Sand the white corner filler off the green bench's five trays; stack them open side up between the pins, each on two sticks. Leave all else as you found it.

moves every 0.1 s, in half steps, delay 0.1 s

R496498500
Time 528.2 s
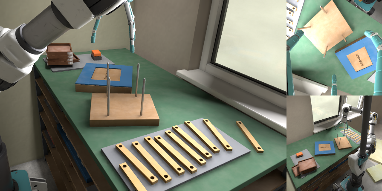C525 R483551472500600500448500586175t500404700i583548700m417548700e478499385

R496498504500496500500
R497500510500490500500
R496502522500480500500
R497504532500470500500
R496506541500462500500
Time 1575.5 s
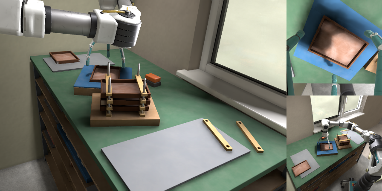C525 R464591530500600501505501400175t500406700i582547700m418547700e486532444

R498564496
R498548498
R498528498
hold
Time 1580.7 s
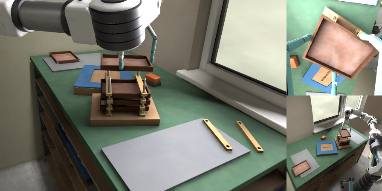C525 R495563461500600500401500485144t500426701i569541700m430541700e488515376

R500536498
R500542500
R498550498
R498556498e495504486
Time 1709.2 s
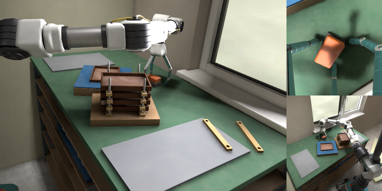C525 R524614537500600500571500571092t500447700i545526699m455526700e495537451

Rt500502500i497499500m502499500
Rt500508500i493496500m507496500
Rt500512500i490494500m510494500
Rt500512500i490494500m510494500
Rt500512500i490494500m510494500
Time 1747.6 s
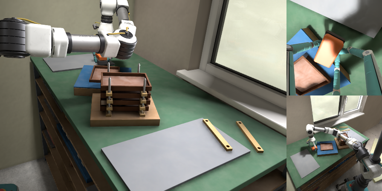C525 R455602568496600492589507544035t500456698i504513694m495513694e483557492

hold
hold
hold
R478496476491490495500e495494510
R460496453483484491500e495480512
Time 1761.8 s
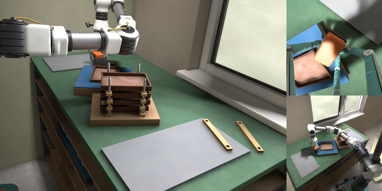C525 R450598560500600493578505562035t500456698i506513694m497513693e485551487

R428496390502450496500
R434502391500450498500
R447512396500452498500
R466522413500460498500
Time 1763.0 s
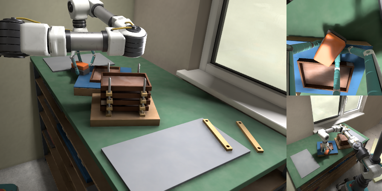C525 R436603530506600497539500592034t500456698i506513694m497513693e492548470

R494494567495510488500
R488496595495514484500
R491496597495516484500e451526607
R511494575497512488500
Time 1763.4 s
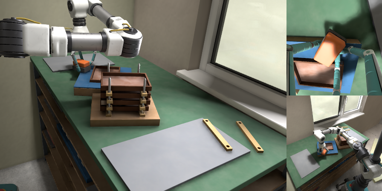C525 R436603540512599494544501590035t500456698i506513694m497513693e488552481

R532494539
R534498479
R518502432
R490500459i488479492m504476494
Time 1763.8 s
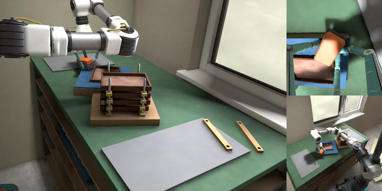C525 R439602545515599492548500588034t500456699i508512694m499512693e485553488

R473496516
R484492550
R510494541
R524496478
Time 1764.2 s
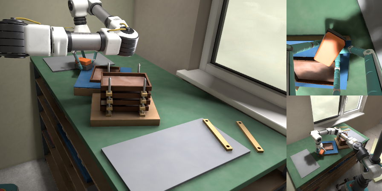C525 R437603547515598492548500588034t500456699i507512694m498512694e485553489

R516502432
R490500459
R473496516i487480491m502476494
R484494550
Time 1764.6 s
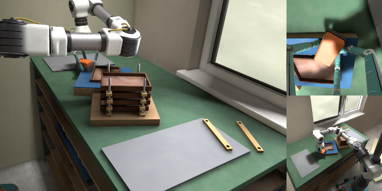C525 R439602541515599493548499588034t500456699i507512694m498512694e487552484

R510494539
R524498478
R516502432
R490502461
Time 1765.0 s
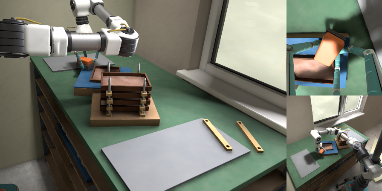C525 R439602545515599492548500588034t500456699i507512694m498512693e485553488

R473496516
R484492550
R510492539
R524496478
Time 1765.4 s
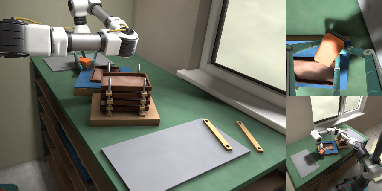C525 R437603547515598492548500588034t500456699i506512694m497512694e485554489

R516502432
R488502459e512490477
R473496514i487481492m502475494
R484492550
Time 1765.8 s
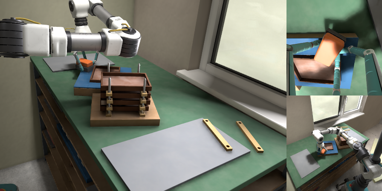C525 R439603541515599492548499588034t500456699i506512694m497512694e487552484

R512494539
R524498480
R516502434m505475493
R490500461i485483492m512483492
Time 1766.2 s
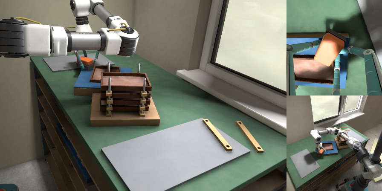C525 R439602545515599492548500588034t500455699i507512694m498512693e485553488

R473496514
R486492547
R509494537i485481491m512480492
R524498478
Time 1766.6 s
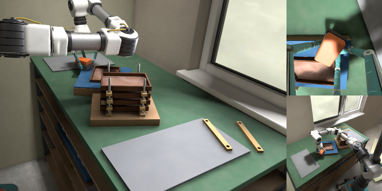C525 R437602547515598492548500588035t500457699i506514694m498514694e485553489

R514502434
R490502461i482480490m509480493
R473494514
R484492548
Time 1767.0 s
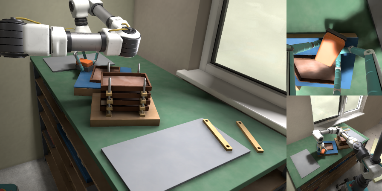C525 R439603541515599492548499588035t500457699i507513694m499514693e487552484

R510494539
R524498480
R516502436
R488500461m508479492
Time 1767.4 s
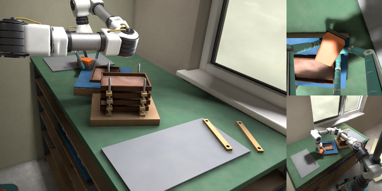C525 R439602546515599492548500588035t500457699i508513695m500514693e485553488

R471494515
R484492548
R509494537
R524498478
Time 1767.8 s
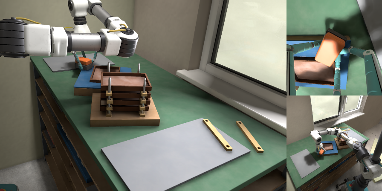C525 R437602547515598492548500588035t500457699i505514694m497514693e485554489

R516502436
R488502461e512490477
R473494514m508478493
R484492548
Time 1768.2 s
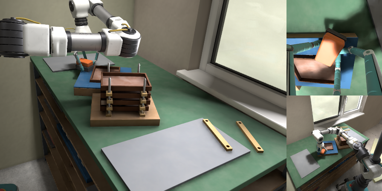C525 R439603542515599492548499588035t500457699i506514694m498514693e487553484

R509494537
R524498480
R516502436
R491500463
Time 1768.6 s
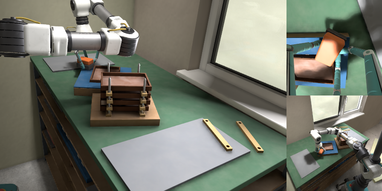C525 R439602546515599492548500588035t500457699i507513694m499514693e485553488

R475494516
R484492548
R504494540
R519498492
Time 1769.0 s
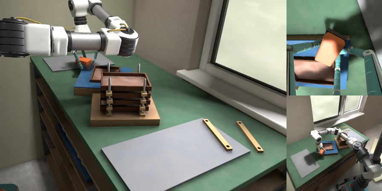C525 R437603547515598492548500588035t500457699i505513694m497514693e485553489

R514502457
R490502455
R471498464i483480489m507477493
R470494460502496504500
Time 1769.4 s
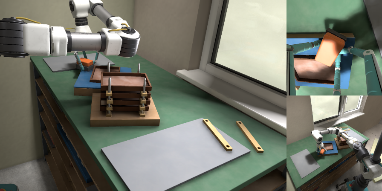C525 R439603543515599492548499588035t500457699i505513694m497514693e486553485

R481494447503490510500
R498494428505486514500i485480490m510477492
R505494425505484516500
R503496446503488512500
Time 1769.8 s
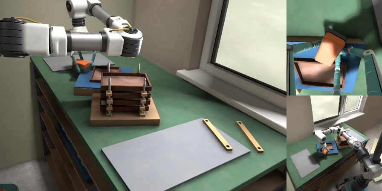C525 R436602534511599495543500590035t500457699i505513694m497514693e489551479

hold
R497496488
hold
hold
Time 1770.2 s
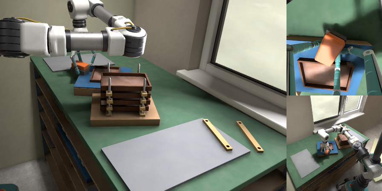C525 R436602530507600497539500592035t500457699i505513694m497514693e492548471

R497496530495508490500
R492496565492518483500
R486498586490522477500e449526623
R486498586490524477500e448494611
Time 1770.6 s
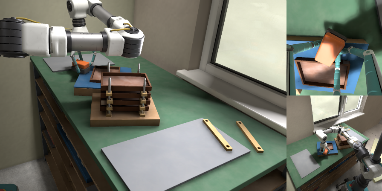C525 R436602535512599493544501590035t500457699i505513694m497514693e490550477

R498494570494520478500e459468580
R523492552e481470536
R537496515m509476492
R532500455
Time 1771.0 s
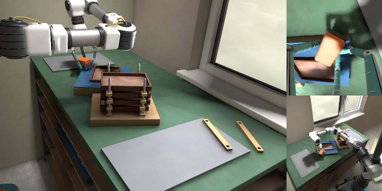C525 R437602547521597487553500585035t500457699i505513694m497514693e483548493

R510502431
R482498476i482481489m505477495
R473494531
R493494557498500500500m508476493
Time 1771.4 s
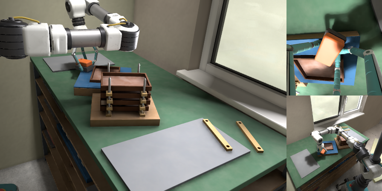C525 R439602541522597488553498585035t500457699i505513694m497514694e486548487

R516496525
R524500456
R508502431
R482498476
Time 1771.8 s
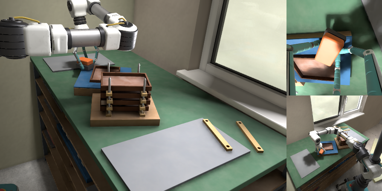C525 R440602543521597487553499585034t500456699i506513694m498513693e484548490

R475494532
R493492557e478496540
R516494525
R524498456
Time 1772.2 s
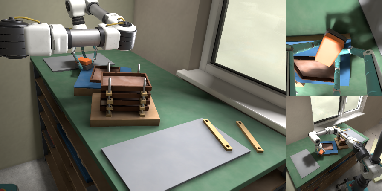C525 R438602547522597487553500585035t500457699i505513694m497514694e483548492

R508502431
R482500476
R475494530
R493492555
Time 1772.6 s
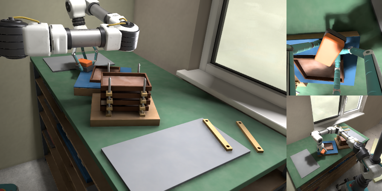C525 R439602541521597488553499585035t500457699i505513694m497513694e486548487

R518496524
R524500456
R508502431
R482500476m505476493
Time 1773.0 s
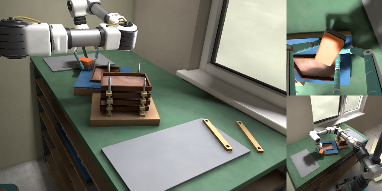C525 R440602543521597487553499585034t500456699i506513694m498513693e484548490

R475494530
R493492555i484480489m508475492
R516494525i486480490m510475492
R524500458
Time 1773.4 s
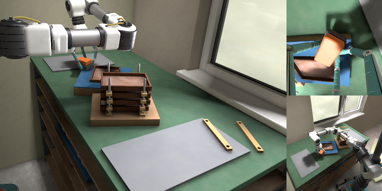C525 R438602546522597487553500585035t500457699i504513694m496513694e483548492

R509502427
R488500457i483481489m506476493
R480494504e491498517
R493492531e486494525
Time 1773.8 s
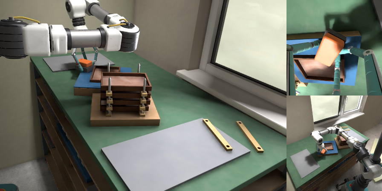C525 R439602540521597488553499585035t500456699i505513694m496513694e486548487

R510496519i486480490m509475492
R520500478
R508504459
R483500471
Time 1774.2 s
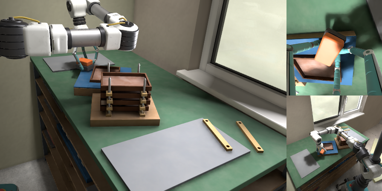C525 R440602542521597487553499585034t500456699i506512694m498513693e485547489

R468496483502496502500i483481489m506476493
R471492466505486514500
R487490443510478523500
R502488432510474527500i486480490m509475492
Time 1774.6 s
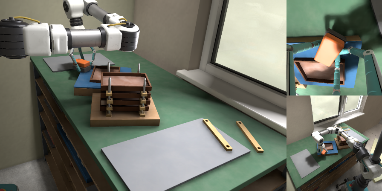C525 R436603537519598490550500587035t500456699i505513694m496513694e486548487

R505490443510478523500
R499494468505486514500
hold
hold
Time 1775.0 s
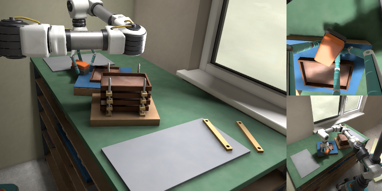C525 R436602530508600497539500592034t500456699i505513694m496513694e492546471

R498496498
hold
hold
R498482498
R498464498
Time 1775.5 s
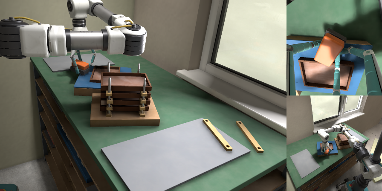C525 R436602529507600496539500592034t500456699i505513694m496513694e492546470

R498436498
R498416498
R498414498
R498428496
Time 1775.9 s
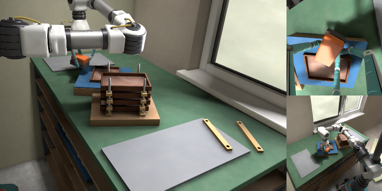C525 R436592529507600497539500592034t500456699i505513694m496513694e492546472

R498452498
hold
hold
hold
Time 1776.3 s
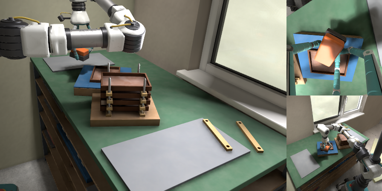C525 R436584529507600497539500592034t500456699i505513694m496513694e491545475

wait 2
R498496498500502500500
R496496502500506500500i487480491
R497498508500512500500
R495498514500520500500
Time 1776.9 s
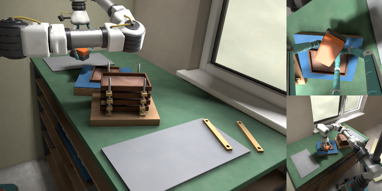C525 R436584530507600496541500591034t500456699i505513694m496513694e491544476

R494500521500528498500e495494514
R490500527498536498500e492494523
R491500533498544498500e490492525
R489500539498552498500
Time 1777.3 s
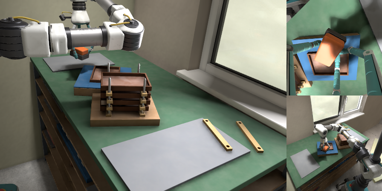C525 R435585534507600494555501583034t500456699i505513694m496513694e489544479

R490500545500560498500
R488502549500568498500
R487504555500574498500
R487506561498580500500
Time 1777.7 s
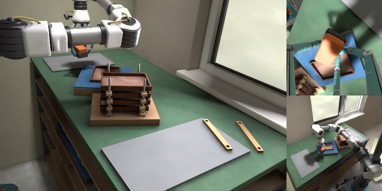C525 R434586541505599491580501560034t500456699i505513694m496513694e487543485

R488506565498588500500
R488508569498594500500
R489508573496600500500
R489510577496604500500e475498538
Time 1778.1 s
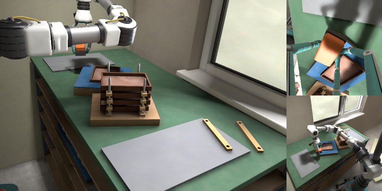C525 R432587552500599488599502513034t500456699i505513694m496513694e482544493

R491510579496608500500
R491512581498612500500i488480491m510475491
R493512583498614502500
R495514583498614502500e480500526
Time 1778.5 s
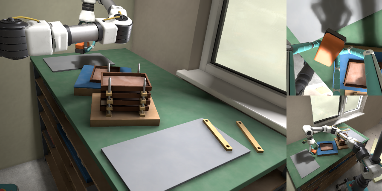C525 R430589566491599487588502453034t500456699i505513694m496513694e478543500

R495514581500614504500e482500524
R497514579500614504500e484500522
R499514576500612504500e485502517
R501514574500608504500e485502517
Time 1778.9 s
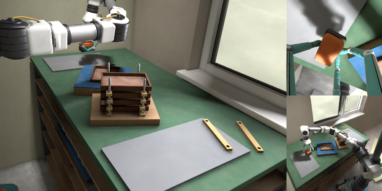C525 R429592580483598495542502409034t500456699i505513694m496513694e475543504

R502514570502604504500e487502517
R504512566502600504500e489504513
R506512562504594504500e489504515
R505510560504590502500e489502511
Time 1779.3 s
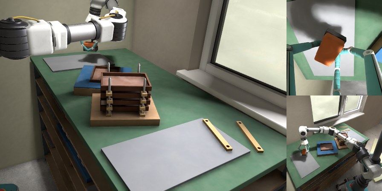C525 R429595593481598505484502401034t500456699i505513694m496513694e473544506

R505510554504584502500e487500515
R504508550504580502500e485498517
R506508546504574502500t499536492i489480491e484498520
R506506542504568502500e484498518
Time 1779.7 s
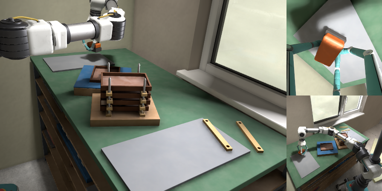C525 R431598603485598515440504420034t500456699i505513694m496513694e471543508

R507504537502560502500
R507504532502554502500
R506504528502548500500
R504502524504542500500
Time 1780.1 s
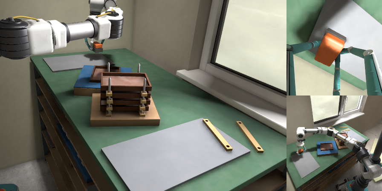C525 R433599610490597521417503445034t500456699i505513694m496513694e468543511

R504500520504534500500
R501500514502526500500
R501500510500518500500
R500498504500512500500
